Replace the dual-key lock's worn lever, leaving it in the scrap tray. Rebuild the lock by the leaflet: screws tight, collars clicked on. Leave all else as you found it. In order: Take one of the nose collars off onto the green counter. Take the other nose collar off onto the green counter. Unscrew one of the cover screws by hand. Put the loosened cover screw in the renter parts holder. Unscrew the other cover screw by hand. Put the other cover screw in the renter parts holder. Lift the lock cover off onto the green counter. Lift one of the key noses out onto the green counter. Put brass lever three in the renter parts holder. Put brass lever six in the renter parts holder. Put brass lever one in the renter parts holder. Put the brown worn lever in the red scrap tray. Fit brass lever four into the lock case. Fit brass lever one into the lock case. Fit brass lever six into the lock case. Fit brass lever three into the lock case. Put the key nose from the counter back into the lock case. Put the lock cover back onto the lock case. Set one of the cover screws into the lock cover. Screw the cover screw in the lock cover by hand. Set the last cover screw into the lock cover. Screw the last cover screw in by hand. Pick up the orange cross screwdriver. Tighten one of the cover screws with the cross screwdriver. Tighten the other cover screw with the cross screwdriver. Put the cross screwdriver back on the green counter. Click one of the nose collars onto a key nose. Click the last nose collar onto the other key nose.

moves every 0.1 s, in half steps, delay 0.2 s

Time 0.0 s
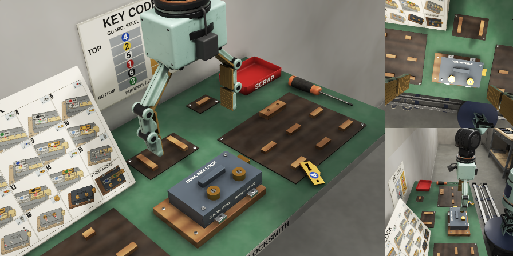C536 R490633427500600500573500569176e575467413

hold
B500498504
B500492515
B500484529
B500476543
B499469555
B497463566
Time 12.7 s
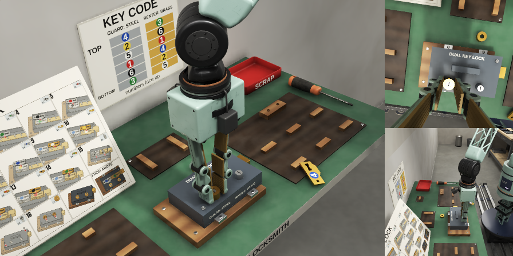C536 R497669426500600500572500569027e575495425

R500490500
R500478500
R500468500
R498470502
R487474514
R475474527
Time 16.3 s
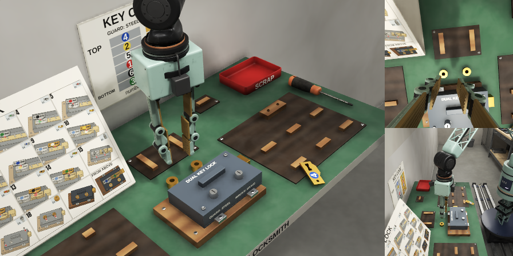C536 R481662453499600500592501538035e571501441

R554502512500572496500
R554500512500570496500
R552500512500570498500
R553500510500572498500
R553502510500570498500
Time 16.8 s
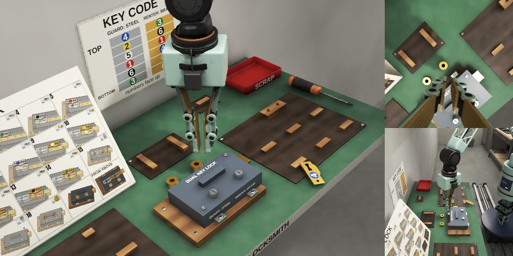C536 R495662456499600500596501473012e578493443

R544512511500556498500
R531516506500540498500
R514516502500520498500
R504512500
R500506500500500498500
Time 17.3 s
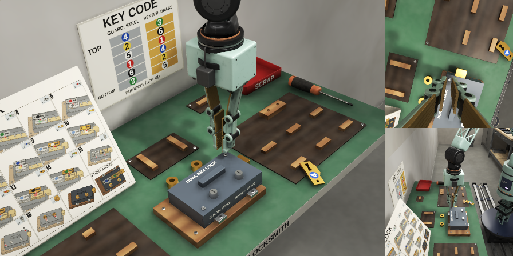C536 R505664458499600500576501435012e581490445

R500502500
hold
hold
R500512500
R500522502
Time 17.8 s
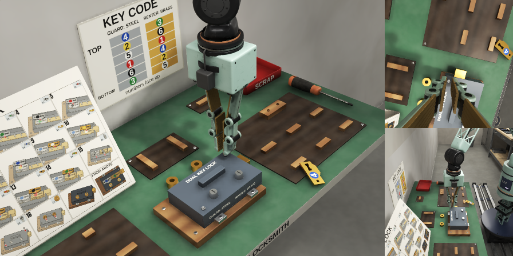C536 R505665458500600500575500434012e580491445

R500524502
R500516500
hold
hold
hold
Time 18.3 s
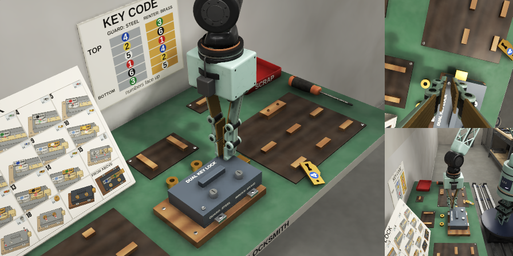C536 R505670458500600500575500434012e578493445

R500500500500500500488
hold
hold
hold
hold
hold
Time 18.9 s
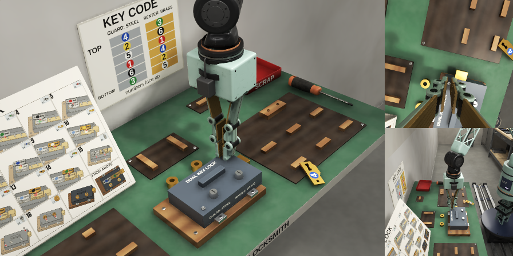C536 R505670458500600500575500434007e578493445

R500500500500482500500
R500500500500450500500
R500500500500426500500
R500500500502418500500
R500500500502418500500
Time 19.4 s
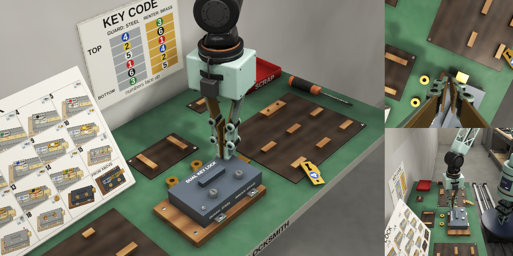C536 R505670458500600499592500460007e578493445

R500500500500426500510
R500500500498454500505
hold
hold
hold
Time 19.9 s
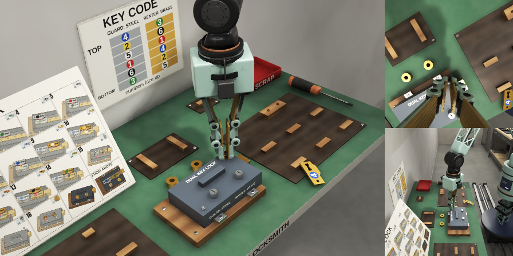C536 R505670458500600500599500511012e578493445

hold
R499500512
R499500524
R505500522
R513500505
R513500476
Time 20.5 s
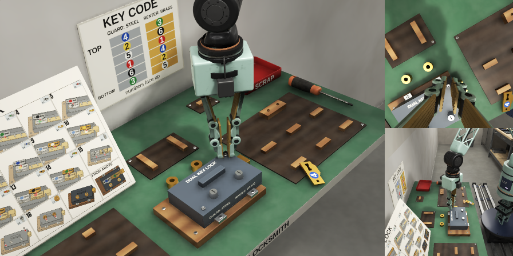C536 R505670461500600500600500510012e578493447

R513500456
R499500458
R484500484
R478500521
R487500544
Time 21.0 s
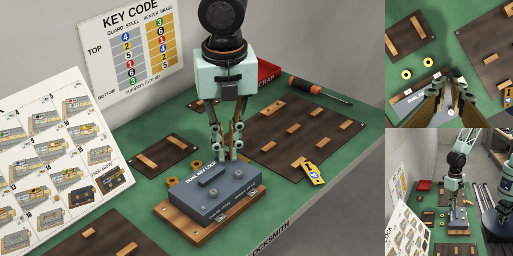C536 R505670455499600500600501510012e578493443

R501500540
R516500516
R522500479
R513498456
R499500460
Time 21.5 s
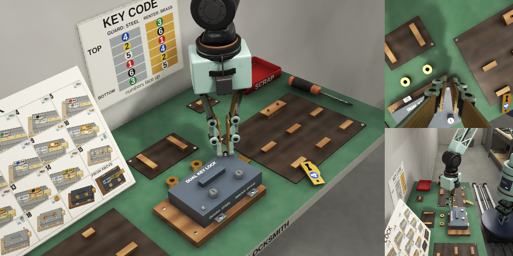C536 R505670461500600499600500510013e578494448

R484500482
R478500521
R487500544
R501500540
R516500516
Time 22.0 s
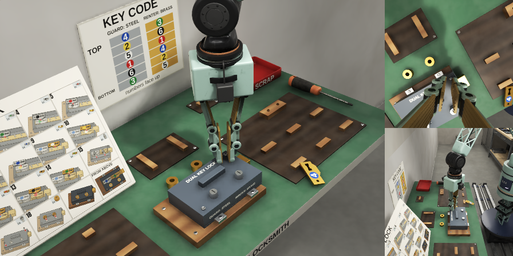C536 R505670457501600500600499510014e577494446

R522500479
R513500456
R499502460
R484500484
R478500521
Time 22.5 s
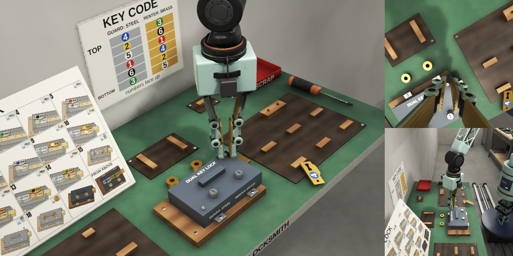C536 R506670456498600500600502510013e579492443

R487500544
R501500540
R516500516
R522500479
R515500456
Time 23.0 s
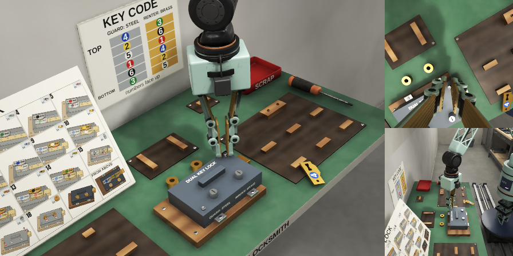C536 R504670461501600499600499510012e578494447

R506502461
R498502482
R493502509
R494500521
R498500518
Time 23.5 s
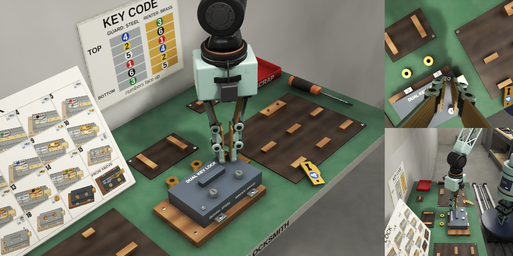C536 R506670455499600500600501510012e579492443

hold
hold
hold
R500500500
R499500506
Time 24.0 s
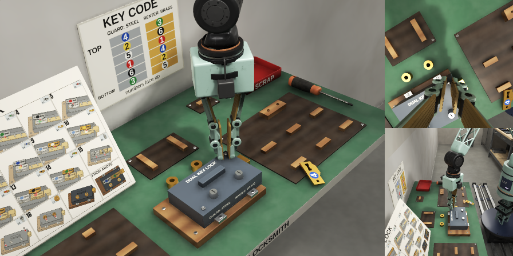C536 R505670458500600500600500510012e578493445

R498500518
R503500522
R510500515
R513500492
R514500464
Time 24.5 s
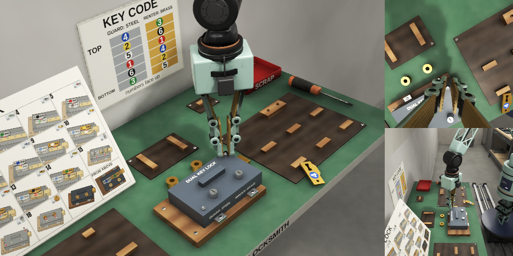C536 R505670461499600499600501510013e579493447

R507500455
R490500469
R480502502
R482500534
R489502544
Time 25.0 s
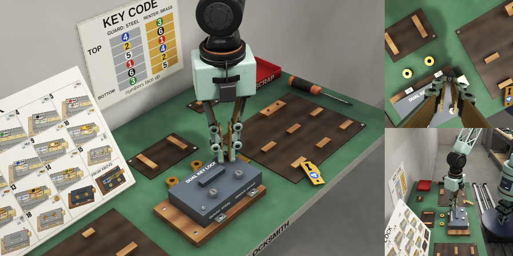C536 R505670455499600500600501510013e578492443

R499502530
R504502504
R506502483
R504500479
hold
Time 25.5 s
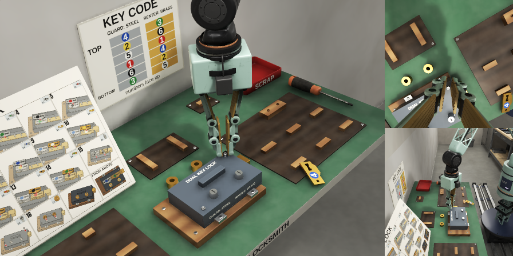C536 R505670459500600499600500510012e578493446

hold
R500502498
R500500498500500500488
hold
hold
